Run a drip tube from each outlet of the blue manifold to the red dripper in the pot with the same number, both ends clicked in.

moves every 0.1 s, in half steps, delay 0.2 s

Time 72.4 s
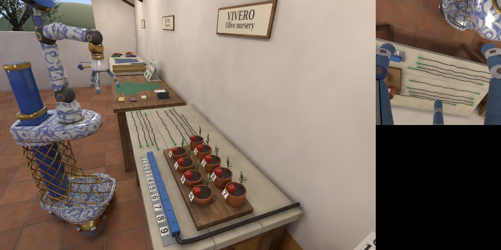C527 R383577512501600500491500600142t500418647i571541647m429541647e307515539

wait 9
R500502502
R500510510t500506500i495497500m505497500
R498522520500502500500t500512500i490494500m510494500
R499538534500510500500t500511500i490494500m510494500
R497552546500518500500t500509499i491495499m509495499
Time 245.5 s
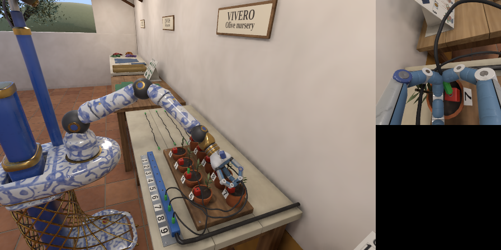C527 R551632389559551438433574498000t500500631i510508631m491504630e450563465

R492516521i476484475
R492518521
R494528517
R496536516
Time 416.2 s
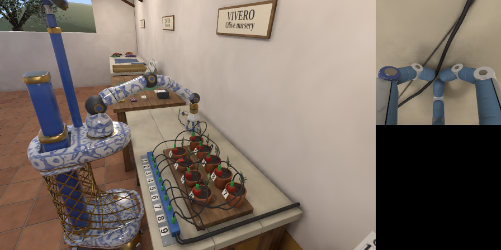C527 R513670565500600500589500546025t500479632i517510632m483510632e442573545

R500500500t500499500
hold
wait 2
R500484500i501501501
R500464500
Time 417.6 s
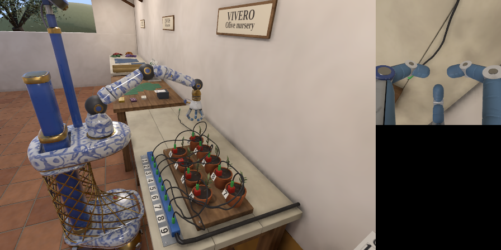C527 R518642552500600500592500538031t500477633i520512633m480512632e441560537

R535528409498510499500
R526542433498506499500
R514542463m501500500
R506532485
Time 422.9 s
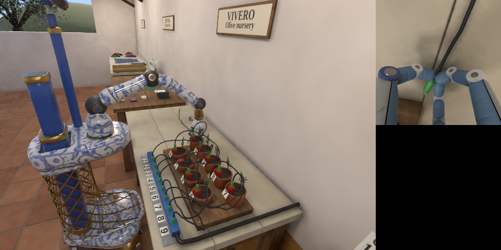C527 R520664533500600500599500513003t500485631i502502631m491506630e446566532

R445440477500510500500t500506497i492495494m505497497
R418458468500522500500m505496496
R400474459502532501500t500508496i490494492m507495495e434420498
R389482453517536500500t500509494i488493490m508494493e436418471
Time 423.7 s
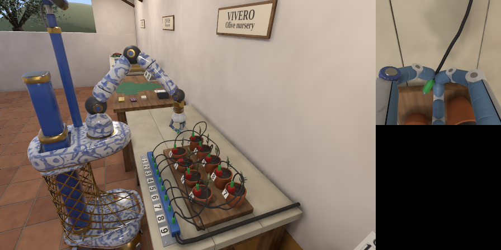C527 R484647519507597522597499475003t500486632i502502632m491506631e422531518

R427490427555536478500e480482402
R445494410552536475500m513492489e508506411
R455498395549536474500e535528404
R466500395541530473500
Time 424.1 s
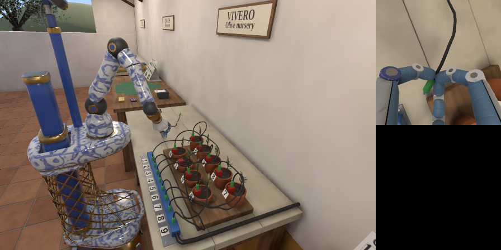C527 R467645504533577555586500448002t500486632i502502632m491506631e417525494

R475504404533522476500
R477508427522512483500
R480510445512506490500
R488512463t500509494i487492490m509494493
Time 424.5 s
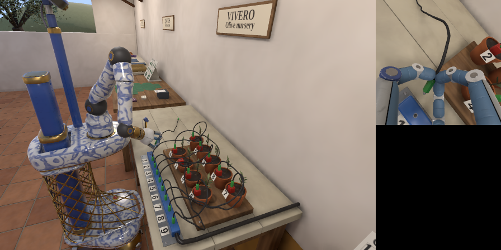C527 R461645484556554563575500434002t500486632i502502632m491506631e425535474

R499514474t500506497i491494494m505496497
R503508486
Rt500507496m505496496
Rt500508495i490493492m507496495
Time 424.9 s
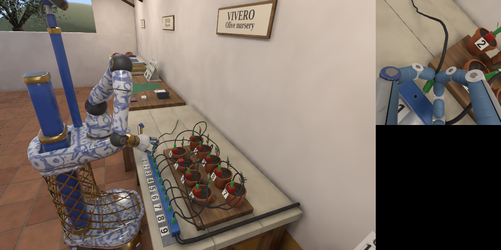C527 R460647478557552564575500433003t500485633i502502633m491506632e427539468

Rt500509494i488493490m508495493
Rt500511493i487492488m510494492
Ri486491487m511493491
Rt500513491i484490484m513492489
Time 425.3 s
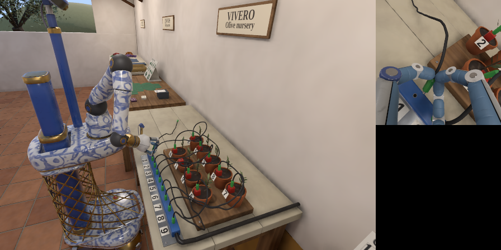C527 R460647478557552564574500433002t500485633i502502633m491506632e427539468

R493506502t500519485i477486474m520488480
R486516503t500517487i479487477m518489483
R486520503t500513491i483490484m513492488
R490522503t500512493i485491487m511493491
R497522501
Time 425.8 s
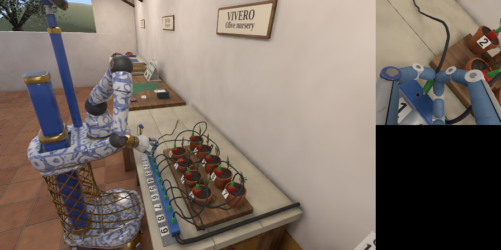C527 R458649478557552564575500433002t500486633i502502633m492505632e429542467

R503520499t500512492m512493490
R501516498i485490486
R497512497
R493506491t500514491i483489484m514491488
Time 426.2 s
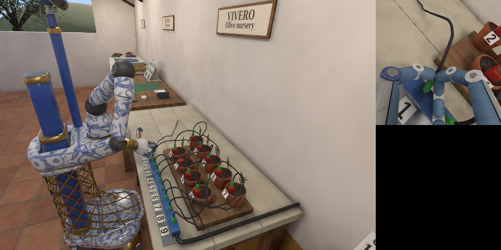C527 R457654478557552564575500433002t500486633i502502633m492506632e431545464

R490506487t500516489i481488480m516490485
R488506482t500518486i478487476m518488481
R486506480t500520484i476485472m521487478
R485510477t500522482i474484469m523486475
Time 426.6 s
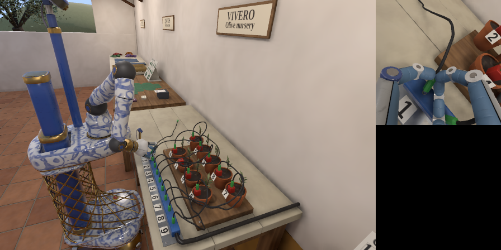C527 R457654478557551564575500434002t500486633i502502633m492506632e431546463

R486512480t500523481i473484467m524485473
R488520482
R492528486
R495526492i474485469
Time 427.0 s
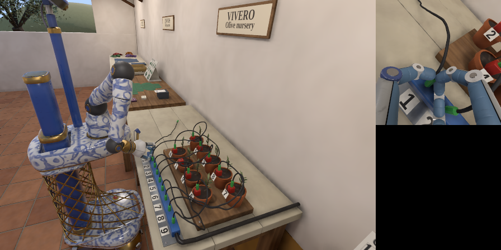C527 R454654474557551564575500433001t500487633i502501632m493506632e430547461

R493526495m522485474
R496526499i473485469
R501500498500500500500
hold
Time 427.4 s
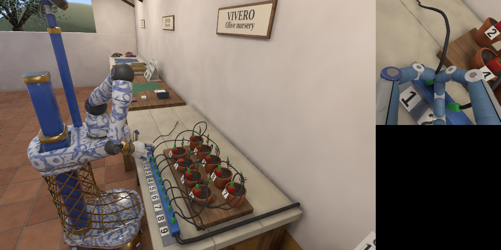C527 R454655475557551564575500433000t500487633i502501632m494506631e431547461

hold
Rt500520484i475488472m522486476
Ri475487471
R499506497t500520483i474487470m522486475
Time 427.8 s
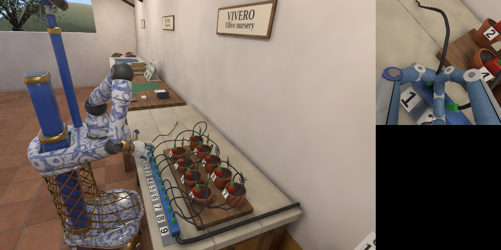C527 R454654475557550565575501433000t500489632i501499631m494505631e430546461

R501504498
R501502498
R500500500t500518485i476488474m520487478
R500498500t500516488i479490479m518488482
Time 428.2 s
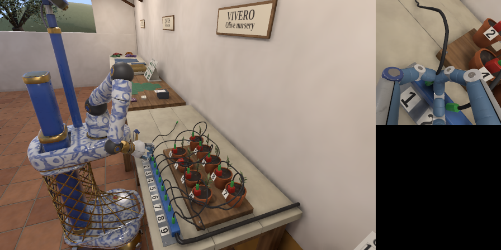C527 R454654475557550565575501433000t500489632i501499631m494505631e430546461

Rt500514490i481491483m515490486
Rt500512492i484493486m512492489
Rt500509494i487494490m509493492
Rt500507496i490496493m506495495
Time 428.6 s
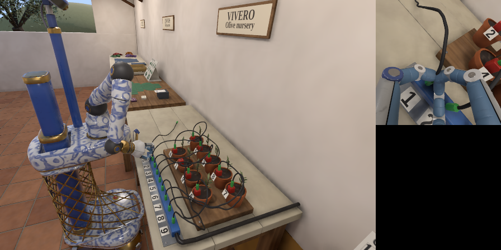C527 R454653474557551564575500433000t500489632i501499632m494505631e430546461

R502496501t500504497i493498496m503497497
R501494503t500504498i494498497m503497498
Rt500505497i494498496m504497497
R500496500i493497495m505496496
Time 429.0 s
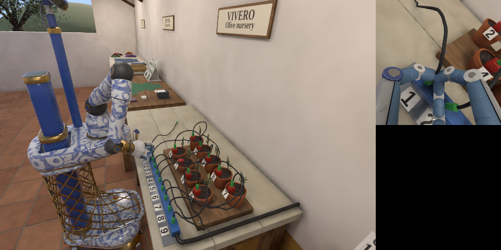C527 R454653474557551564575500433000t500488633i501499633m492505632e429546461

Rt500506496i492497494m506496496
Rt500507495i491496493m507495495
hold
Rt500508494i490495492m508495494
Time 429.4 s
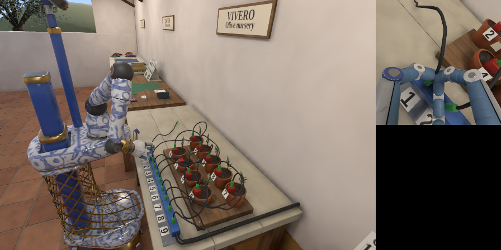C527 R454653475557550564575500433000t500488634i501499633m492506632e429546461

Ri490495491m509494493
R499504502t500509494i489495491
R499518502t500509493i489495490m510494492
R500514500t500507494i492497492m507495494
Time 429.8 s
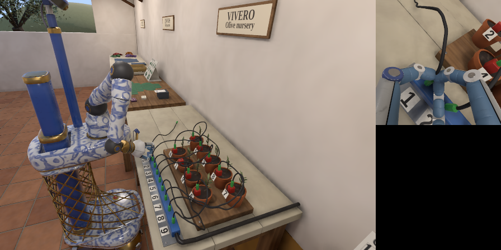C527 R454653475557550564575500433000t500488634i501499633m492506632e430546461

R499502497t500499497i503503497m499499498
R499496497t500491500i515510500m490504501
R498494499t500489502i519512502m488505502
R492490493t500491501i519510502
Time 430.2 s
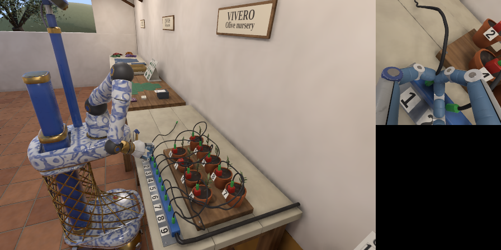C527 R454654475557551565575500433002t500486632i502501631m491507631e430546461

R487486484t500496500i510505501
R483474478i503501500
R481460482t500501499
R490442494499498502500
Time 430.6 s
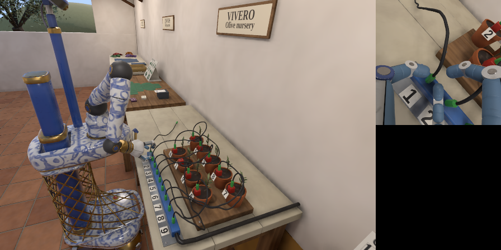C527 R452651472557551564574500433031t500476633i521512633m480511633e427543461

R500424511499492504500
R511426538496482509500
R519444563494470515500
R528468584488452521500
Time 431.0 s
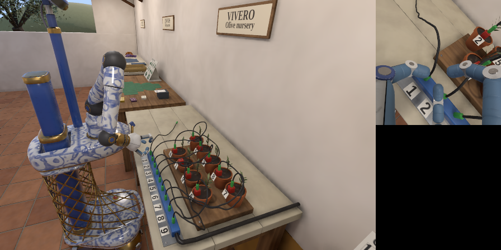C527 R450637473553553566577501436030t500477632i520511632m480511633e417530472

R534490601478434528500
R539502611470422527500
R538506613466418521500
R535506614461420513500
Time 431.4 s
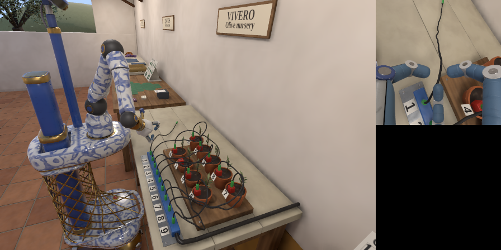C527 R456632493513569572595511472030t500477632i520511632m480511633e417526490

R533506614460422504500
R531506615462422492500
R529508614465422484500e502514591
R526506615470422478500
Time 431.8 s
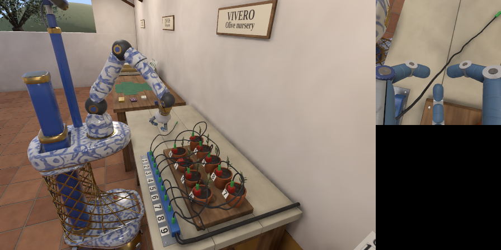C527 R462634517470586541594519528030t500477632i520511632m480511633e421528508

R526508615477424470500
R526508611488426465500
R524508610495426464500
R525508613504424467500
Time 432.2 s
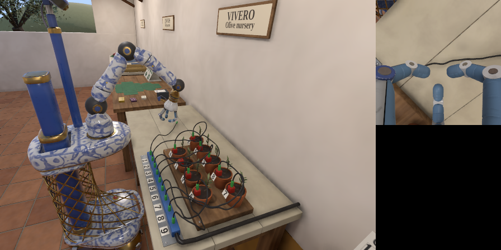C527 R469636542475597503566515574030t500477632i520511632m480511633e418531525

R525508613510422474500
R530510612511422483500
R529512614507424492500
R530518612503436497500
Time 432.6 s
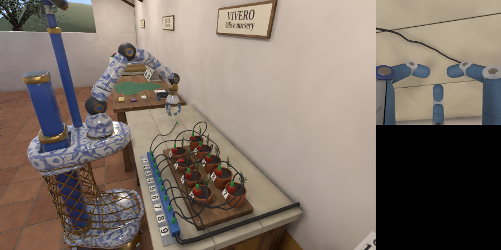C527 R476637567497600498515503599030t500477632i520511632m480511633e418535534

R531526608503450499500
R525540591502466501500
R520556565502484501500
R512554537
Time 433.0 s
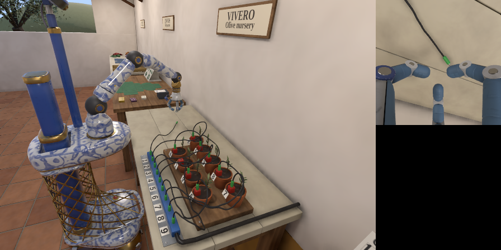C527 R482642592500600499470501595030t500477632i520511632m480511633e426550546

R506542513
R504524501502500501500
hold
R500502496
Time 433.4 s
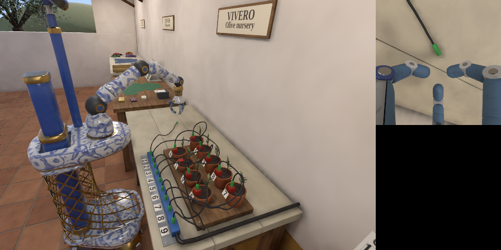C527 R484652600500600499466501594030t500477632i520511632m480511633e430558550

hold
R501500498
R500506496
R496516488
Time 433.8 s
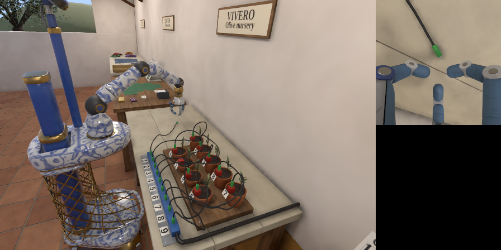C527 R485652599500600500466500594030t500477632i520511632m480511633e430558550

R496530477501502498500
R495542468501504498500
R494544470500504500500
R495540479
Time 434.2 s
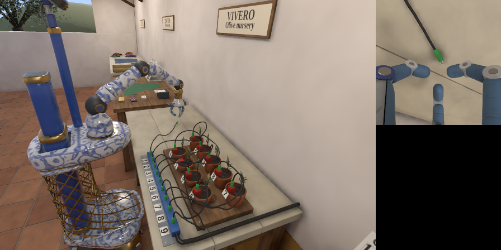C527 R484658596500600500467500594030t500477632i520511632m480511633e430557548

R496536488500502500500e502510507
R497534492
R499530497
R501524498
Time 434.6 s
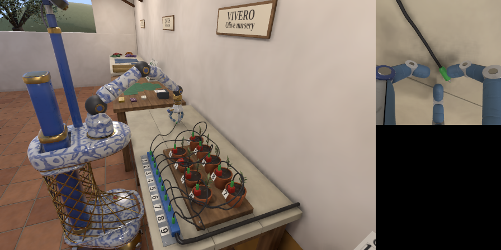C527 R483666592500600500469500595030t500477632i520511632m480511633e431559549

R500514500
hold
Rt500504501i497498501m503498501
hold
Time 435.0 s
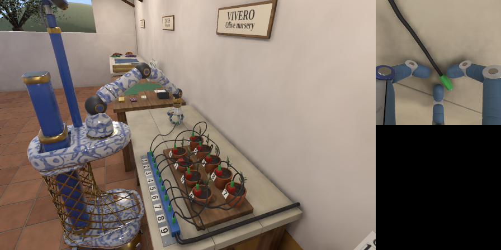C527 R483670592500600500469500595030t500477632i520511632m480511632e432561550

Rt500504501i497498501m503498501
Rt500503501i496498501m503498501
Rt500503501m503498501
Rt500503501i496498501m503498501
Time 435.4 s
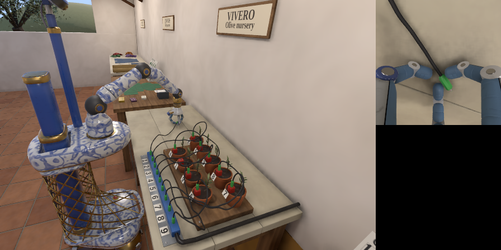C527 R483670592500600500469500595022t500482632i517509632m483509632e432561550

Rt500503501i501501501m504498501
Rt500503501m499501501
Rt500504501
R498510499
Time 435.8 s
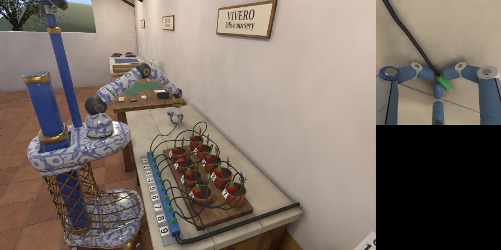C527 R483670592500600500469500595016t500486632i515508632m486508632e432561550

Rt500503501
Rt500503501i501500501
Rt500503501
Rt500504501
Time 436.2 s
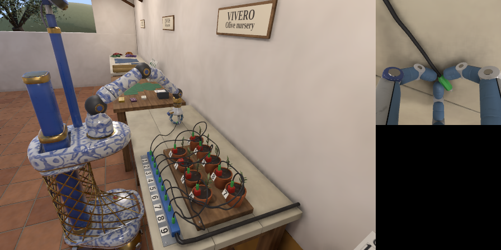C527 R483670591500600500469500595014t500489632i515509632m486508632e432561550

hold
Rt500504501
Rt500503501
Rt500504501
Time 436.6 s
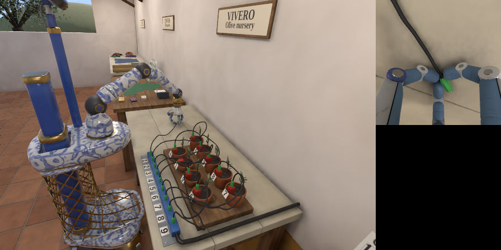C527 R483670592500600500469500595011t500494632i515509631m486508631e432561550

Rt500504501
Rt500500501m499500501
Rt500503497i494496497m506496497
Rt500507494i488493493m512493493
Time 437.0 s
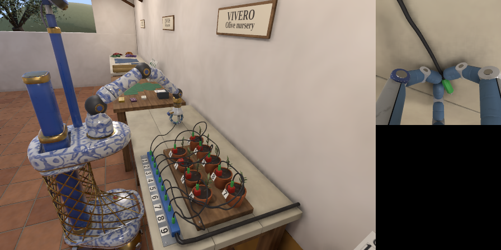C527 R483670591500600500469500595008t500498632i515509631m486508631e432561549

Rt500510492i485491490m515492490
hold
Rt500509494
hold
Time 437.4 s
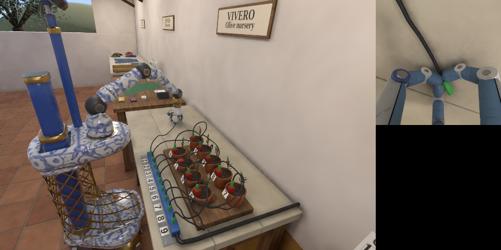C527 R483670592500600500469500595002t500499630i512508630m491505629e432561550

hold
R500488500
R500468500
R500438500t500508495i489492493m509495494
R500410500t500505497i493494496m505497497
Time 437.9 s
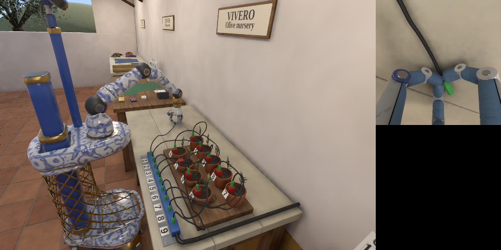C527 R483668592500600500469500595002t500499630i512509630m491505629e431559549

R498392493500498500500t500503498i495495497m503498498
R495382481500496500500t500505497i493494496m505497497
R485390456499494502500t500507495i491493494m507496495
R477402431497490501500i489493493m509496494
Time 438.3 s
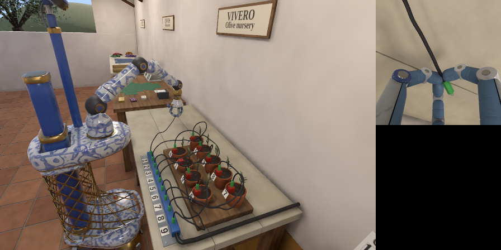C527 R482644589501600500467500594003t500499631i512508631m490505630e426547543

R475412415495488502500t500509493i488492491m510495492
R471418408492486503500t500510492i486491490m512494491
R472420406489484502500i486490489
R472420406484482502500t500510492m512493491
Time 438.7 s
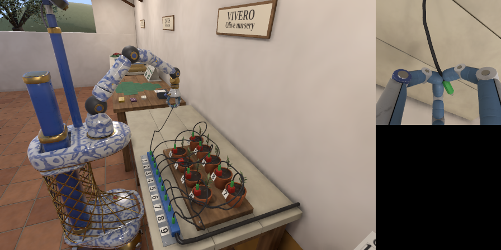C527 R477626575501600498460502592002t500499631i512509631m490505630e416531529

R473422404480480503500
R475426403476482501500
R480432396477482500500
R488438392477482500500
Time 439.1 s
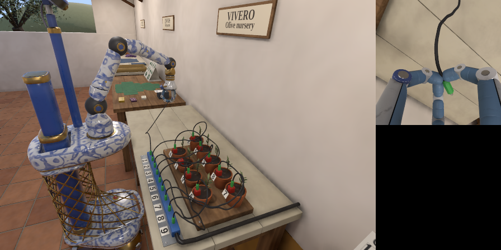C527 R471609553501599487448512584001t500500631i512509631m491505630e404522518

R494446386475482499500
R502456383475482499500
R509464381475480497500
R514472379476480495500
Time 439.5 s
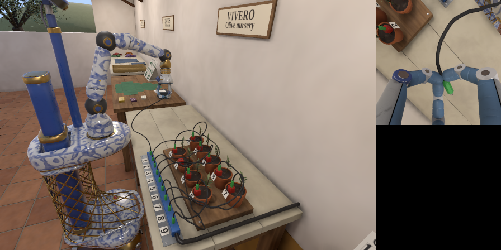C527 R468596528506595471437526573001t500500631i512509631m491505630e394517509

R520478377476482495500
R522480376477482493500
R523482378478480491500
R521482378478480491500
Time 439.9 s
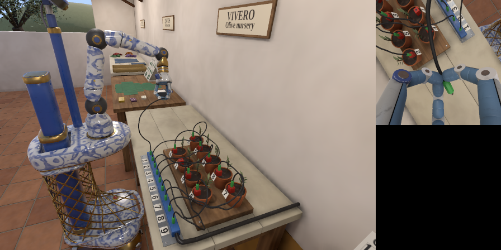C527 R472590501514589456429540558001t500500631i512509631m491505630e387516503

R522482376478482491500
R522482376478482490500
R522484376476480489500
R524486376477480487500
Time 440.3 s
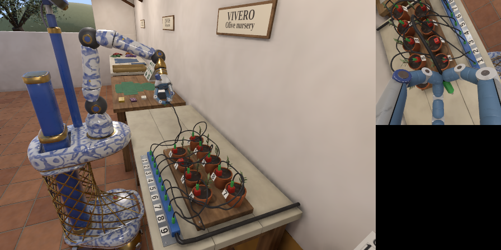C527 R477586474526580446425552540001t500500631i512509631m491505630e382515499

R531502381480482486500
R536522390482482486500
R544552414482482486500
R550580442482484486500
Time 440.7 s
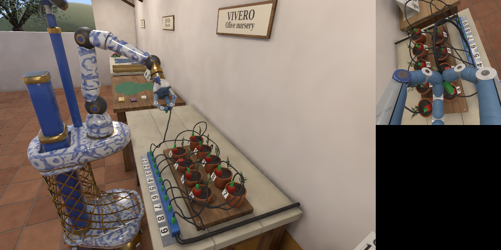C527 R483585447541568439426564521001t500500631i512509631m491505630e383515497

R552602477483484487500
R550614504487486489500
R547618518490490492500
R545614522494492493500
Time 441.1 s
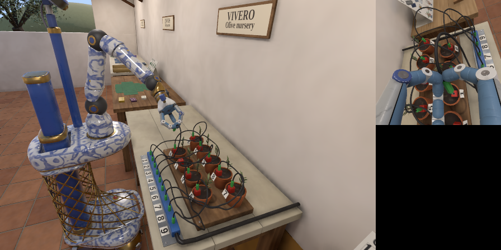C527 R494603436553556437430572505001t500500631i512509631m491505630e403519499

R536600518
R524582511499496497500
R510560506
R503540503t500509493i488491491m510495492
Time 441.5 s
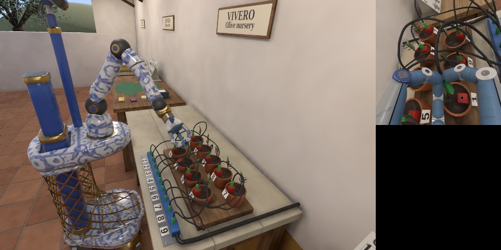C527 R502625440558552437433574499001t500500631i512509631m491505630e424529500

R500520500t500506496i492494495m506497496
R500506500t500504498i494495497m504498498
hold
Rt500505497m505498497
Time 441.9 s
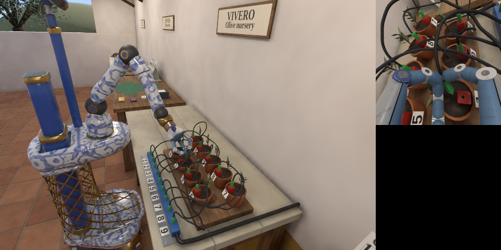C527 R503633440559551437433575498002t500499632i512509632m490505631e428532500

Ri493494495
hold
Rt500506496
Ri492494495
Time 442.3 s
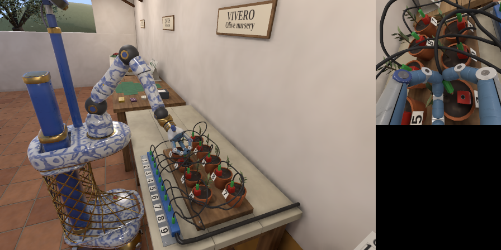C527 R503633440559551437433575498002t500499632i512509632m490505631e428532499

R492506499t500509493i488492492m510495493
R480512497t500510492i487491490m511494491
R480516497
R486518497
R496520499i487490490
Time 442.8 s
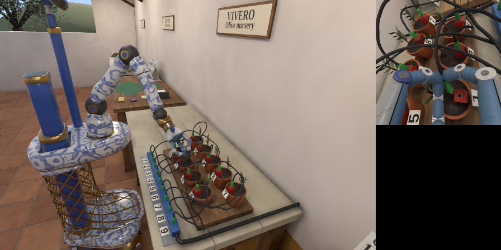C527 R500635440559551437433575498001t500500632i512509632m490505631e428533498

R500520500
R499518504t500510492m512494491
R497516507t500513489i483489486m514492488
R494514510t500515487i481488483m517491485
